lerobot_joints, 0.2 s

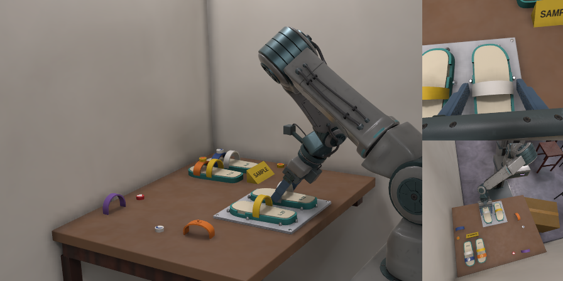R joints 8 54 -50 108 102 57 61, 535 -347 35, 58 0 -81, 1 -100 0, 78. Torso joints 486. Base. Camera -275 1163 665, 54 -79 -27, -83 -55 -5
{"j1.pos": 8.4, "j2.pos": 54.3, "j3.pos": -50.2, "j4.pos": 108.1, "j5.pos": 101.9, "j6.pos": 57.0, "j7.pos": 61.4, "grip.pos": 71, "t1.pos": 485.8, "forward.pos": 0.0, "left.pos": 0.0, "turn_left.pos": 0.0}

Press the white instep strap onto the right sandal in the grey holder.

{"j1.pos": 8.4, "j2.pos": 54.4, "j3.pos": -50.2, "j4.pos": 108.1, "j5.pos": 101.9, "j6.pos": 57.0, "j7.pos": 61.4, "grip.pos": 71, "t1.pos": 485.8, "forward.pos": 0.0, "left.pos": 0.0, "turn_left.pos": 0.0}
